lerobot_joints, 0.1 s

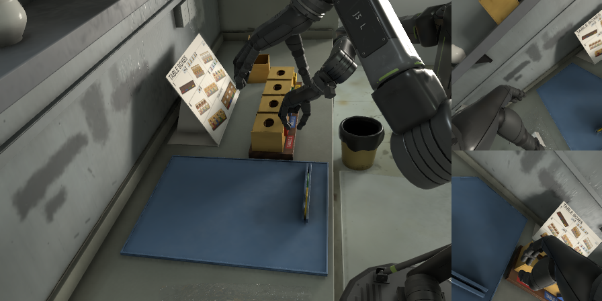R joints 68 36 -80 124 30 -94 81, 433 -93 144, 9 -4 -100, 100 0 9, 16, tips 15 32 124, 24 62 125, 7 62 125, -10 41 66, -22 39 59. L joints 109 58 -62 104 84 -104 43, 433 292 472, 0 0 -100, -100 0 0, 96, tips 15 12 123, 21 -106 124, 4 -106 125, -13 -107 122, -28 -104 102. Torso joints 355. Base. Camera 332 990 793, 24 -80 -56, -97 -23 -9
{"right_j1.pos": 67.9, "right_j2.pos": 35.9, "right_j3.pos": -80.5, "right_j4.pos": 124.1, "right_j5.pos": 30.4, "right_j6.pos": -93.9, "right_j7.pos": 81.0, "right_grip.pos": 16, "right_thumb_x.pos": 15.0, "right_thumb_y.pos": 31.6, "right_thumb_z.pos": 124.4, "right_index_x.pos": 23.6, "right_index_y.pos": 62.1, "right_index_z.pos": 125.1, "right_middle_x.pos": 6.7, "right_middle_y.pos": 62.3, "right_middle_z.pos": 125.4, "right_ring_x.pos": -9.6, "right_ring_y.pos": 40.6, "right_ring_z.pos": 66.2, "right_little_x.pos": -21.6, "right_little_y.pos": 38.8, "right_little_z.pos": 59.4, "left_j1.pos": 109.3, "left_j2.pos": 58.0, "left_j3.pos": -62.3, "left_j4.pos": 104.1, "left_j5.pos": 83.5, "left_j6.pos": -104.1, "left_j7.pos": 42.9, "left_grip.pos": 100, "left_thumb_x.pos": 15.0, "left_thumb_y.pos": 12.0, "left_thumb_z.pos": 123.1, "left_index_x.pos": 21.1, "left_index_y.pos": -105.7, "left_index_z.pos": 124.2, "left_middle_x.pos": 4.0, "left_middle_y.pos": -106.2, "left_middle_z.pos": 125.3, "left_ring_x.pos": -12.5, "left_ring_y.pos": -106.9, "left_ring_z.pos": 121.5, "left_little_x.pos": -28.1, "left_little_y.pos": -104.4, "left_little_z.pos": 102.2, "t1.pos": 354.9, "forward.pos": 0.0, "left.pos": 0.0, "turn_left.pos": 0.0}

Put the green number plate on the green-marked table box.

{"right_j1.pos": 66.6, "right_j2.pos": 27.8, "right_j3.pos": -82.1, "right_j4.pos": 122.7, "right_j5.pos": 27.2, "right_j6.pos": -97.6, "right_j7.pos": 85.0, "right_grip.pos": 17, "right_thumb_x.pos": 15.1, "right_thumb_y.pos": 30.8, "right_thumb_z.pos": 123.7, "right_index_x.pos": 23.6, "right_index_y.pos": 62.1, "right_index_z.pos": 125.1, "right_middle_x.pos": 6.6, "right_middle_y.pos": 62.1, "right_middle_z.pos": 124.8, "right_ring_x.pos": -9.6, "right_ring_y.pos": 40.6, "right_ring_z.pos": 66.3, "right_little_x.pos": -21.5, "right_little_y.pos": 38.8, "right_little_z.pos": 59.5, "left_j1.pos": 109.3, "left_j2.pos": 58.0, "left_j3.pos": -62.3, "left_j4.pos": 104.1, "left_j5.pos": 83.6, "left_j6.pos": -104.1, "left_j7.pos": 42.9, "left_grip.pos": 100, "left_thumb_x.pos": 15.0, "left_thumb_y.pos": 12.0, "left_thumb_z.pos": 123.1, "left_index_x.pos": 21.1, "left_index_y.pos": -105.7, "left_index_z.pos": 124.2, "left_middle_x.pos": 4.0, "left_middle_y.pos": -106.2, "left_middle_z.pos": 125.3, "left_ring_x.pos": -12.5, "left_ring_y.pos": -106.9, "left_ring_z.pos": 121.5, "left_little_x.pos": -28.1, "left_little_y.pos": -104.4, "left_little_z.pos": 102.2, "t1.pos": 354.9, "forward.pos": -0.1, "left.pos": 0.0, "turn_left.pos": 0.0}
